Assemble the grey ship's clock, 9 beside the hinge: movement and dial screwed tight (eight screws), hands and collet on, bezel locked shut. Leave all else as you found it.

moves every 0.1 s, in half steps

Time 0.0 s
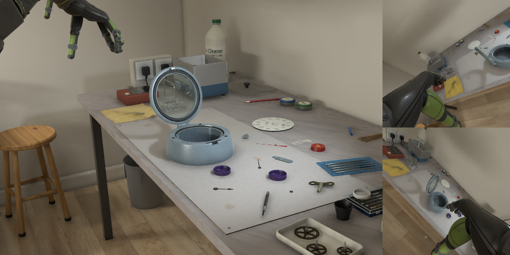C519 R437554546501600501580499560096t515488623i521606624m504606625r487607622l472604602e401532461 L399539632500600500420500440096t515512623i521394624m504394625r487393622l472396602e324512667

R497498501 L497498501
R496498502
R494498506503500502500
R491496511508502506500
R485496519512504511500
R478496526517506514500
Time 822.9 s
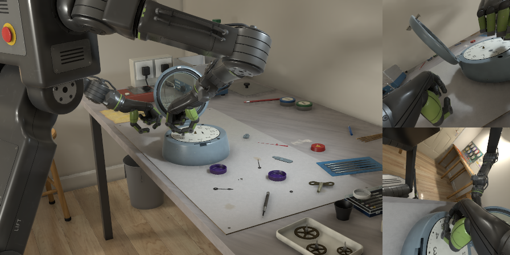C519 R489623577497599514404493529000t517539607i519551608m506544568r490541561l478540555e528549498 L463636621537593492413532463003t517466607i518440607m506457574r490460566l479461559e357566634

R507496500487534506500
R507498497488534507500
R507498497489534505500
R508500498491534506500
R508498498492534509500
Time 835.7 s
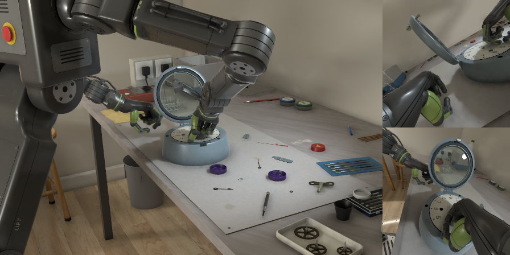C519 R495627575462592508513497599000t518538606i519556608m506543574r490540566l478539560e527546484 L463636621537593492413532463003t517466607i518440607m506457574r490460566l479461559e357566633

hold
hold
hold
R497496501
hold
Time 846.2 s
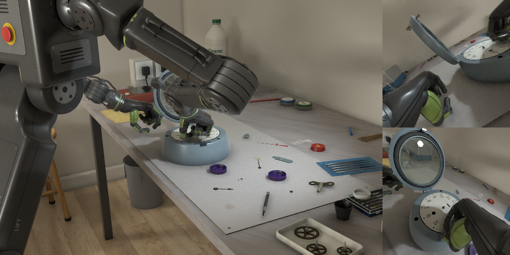C519 R495626574478594527568495573000t517539606i519552608m507543572r490541563l479539558e517563475 L463636621537593492413532463003t517466607i518440607m506457574r490460566l479461559e357566634

R490500493494500494500i500500499e502502511
R485502490488500489500t500498500i500503499m499500501r500500501l500500501
R488500492t500496500i499506500m499500502r500500502
Rt500495500i499506500l500500502
Rm500500501
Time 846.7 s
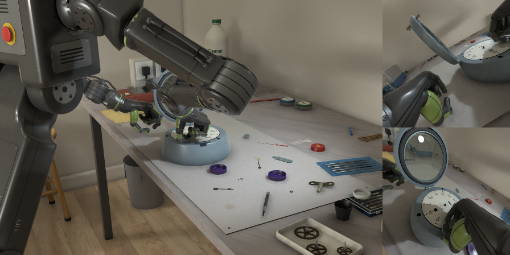C519 R493626573482596522568496573000t517536606i518557608m506543574r490541565l479539559e517564477 L463636621537593492413532463003t517466607i518440607m506457574r490460566l479461559e357566634

Ri500502500r500499501
hold
hold
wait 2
R500500500501508498500t500501500i500499500r500500499l500500499
R502502501501514498500m500500499
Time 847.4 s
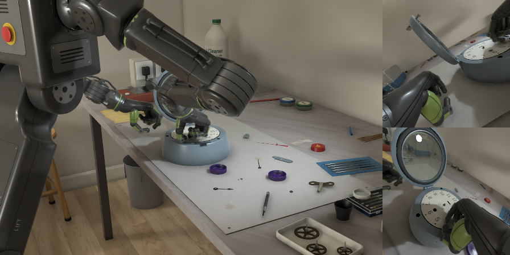C519 R493627573483596523571496570001t517535606i519558608m506543574r490540566l479539559e517565477 L463636621537593492413532463003t517466607i518440607m506457574r490460566l479461559e357566634

R501502503500514500500m500500499
R501500503500512500500
R500500500m500500499r500501499l500500499
R500502500
Rm500500499
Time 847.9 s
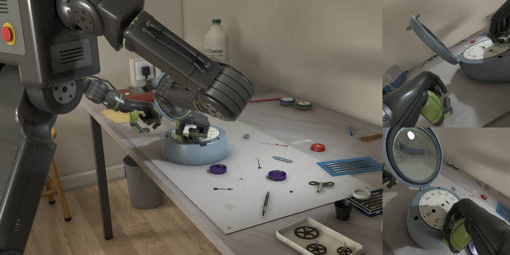C519 R494628574485596524575496566000t517536606i519558608m506543572r490541564l478539558e515567478 L463636621537593492413532463003t517466607i518440607m506457574r490460566l479461559e357566634

Ri500499500m500500501r500500501l500500501
Rm500500501l501500500
Rm500500499r499500500
Rt500501500i500501500m500500501r500500501l500500501
Rt500501501
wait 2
R498498499499498502500t500500501
R500498500497498505500
R501500498497496508500
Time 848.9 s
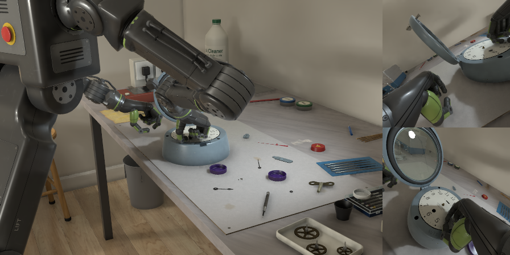C519 R494627573483596522575498566000t518537606i519558608m506543574r490541566l478539560e516567478 L463636621537593492413532463003t517466607i518440607m506457574r490460566l479461559e357566634

R501500498498496506500
hold
hold
hold
hold
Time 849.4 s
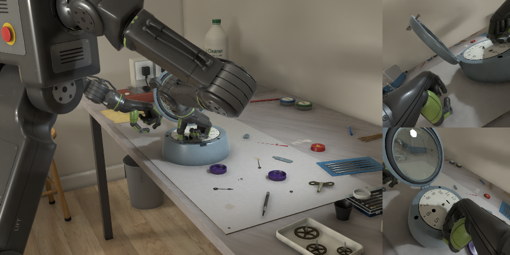C519 R494628573480596521574501568000t518537606i519558608m506543574r490541566l478539560e517565478 L463636621537593492413532463003t517466607i518440607m506457574r490460566l479461559e357566634

Rt499499500
hold
hold
Rt500503500i500495500
hold
Rt500504500i500495500
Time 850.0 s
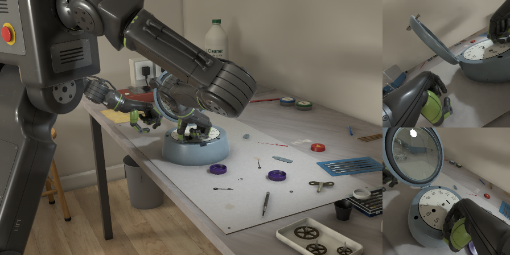C519 R494628573480596521574501568000t518539606i519555608m506543574r490541566l478539560e517565478 L463636621537593492413532463003t517466607i518440607m506457574r490460566l479461559e357566634

Rt500503500i501496500
Rt500503500
Rt500499500i500499500
Rt500500499i500499499m500500499r500500499l501500499
Rm500500498r500500498l501500498
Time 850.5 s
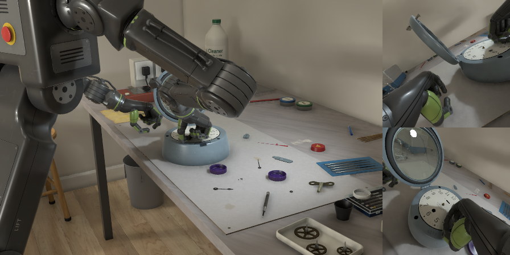C519 R494628573480596521574501568000t518540606i519552608m506543574r490541566l479539559e517565478 L463636621537593492413532463003t517466607i518440607m506457574r490460566l479461559e357566634

hold
Rt500501500i500499500l500500499
R498500499m500500499
Rr500500499
hold
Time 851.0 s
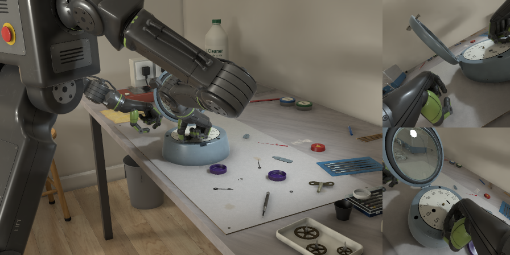C519 R494628573480596521574501568000t518540606i519552608m506543572r491540564l479539558e516565478 L463636621537593492413532463003t517466607i518440607m506457574r490460566l479461559e357566634

hold
hold
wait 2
R497498498498500496500
R496494499494500491500t500498500i500503500m500500501r500500501l500500501
R493494503489506488500t500496500i499506500m500500502r500500502l500500502
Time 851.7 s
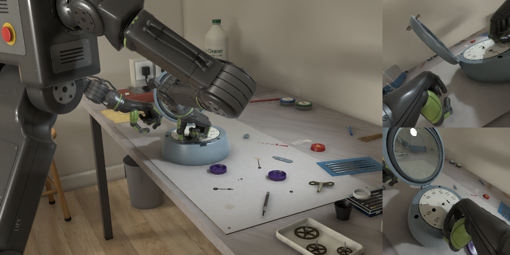C519 R494627573483597519574500568000t518539606i519553608m506543572r491540564l479539558e516566479 L463636621537593492413532463003t517466607i518440607m506457574r490460566l479461559e357566634

R492494504484512484500t500495500i499506500m500500502
R489494505481516482500i499504500m500500502
R488494504481516482500
R492496502488510489500
R496498499
